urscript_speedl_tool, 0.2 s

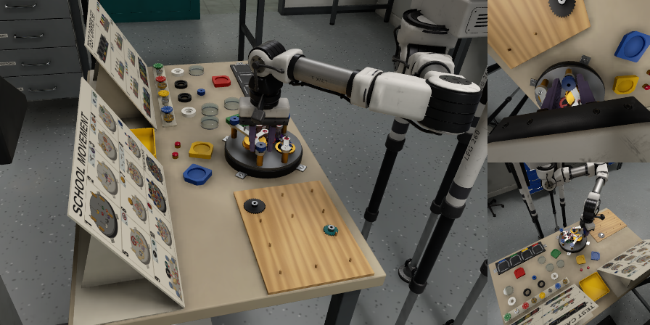R 68 613 871, 0 100 1, -100 0 -3, 31. Base. Camera 702, 3 61 79, 100 -4 0

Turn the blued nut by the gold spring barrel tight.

speedl(in_tool([0.001, 0.000, 0.000, 0.00, 0.00, -0.08]), a=5)
rq_move(255)
set_base([0.000, 0.000, 0.00])
